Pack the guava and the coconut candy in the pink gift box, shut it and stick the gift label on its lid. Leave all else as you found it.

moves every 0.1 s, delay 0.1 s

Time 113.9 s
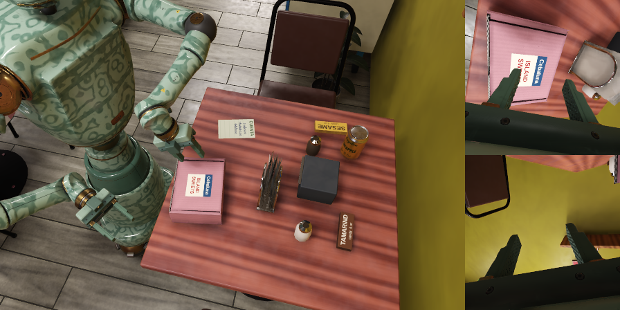C556 R420741346581511443557501582066e334696333 L468724403541591497591459496072e478654470

L504485539501500500505
L503489530
L502493520
L501496510
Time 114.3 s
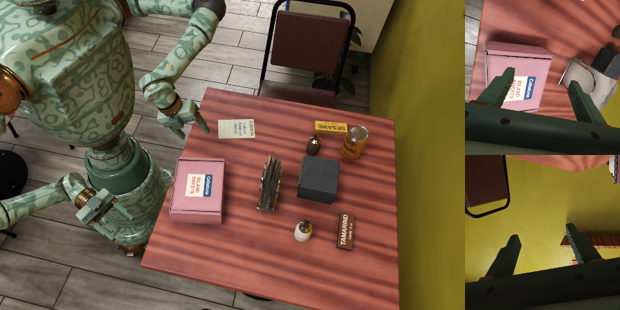C556 R420741346581511443557501582066e334696333 L470718418541591497591459496077e482649481

hold
hold
hold
hold
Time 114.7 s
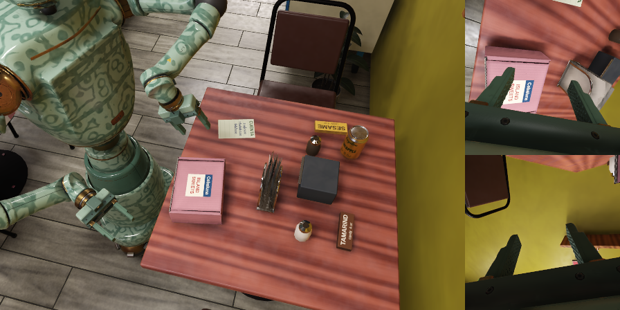C556 R420741346581511443557501582066e334696333 L470718419541591498591459496077e482648481

hold
hold
hold
hold
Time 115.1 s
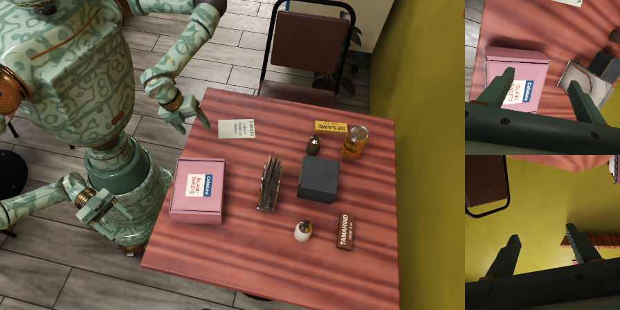C556 R420741346581511443557501582066e334696333 L470718419541591498591459496077e482648481

hold
hold
hold
hold
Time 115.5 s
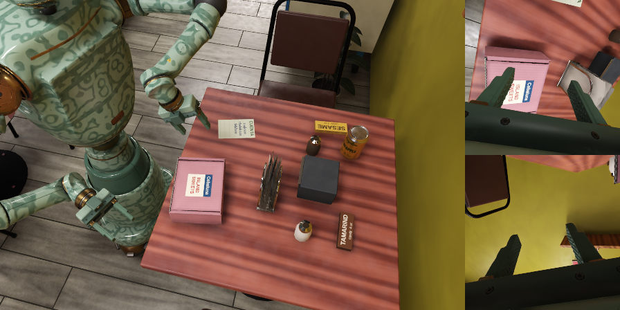C556 R420741346581511443557501582066e334696333 L470718419541591498591459496077e482648481

done
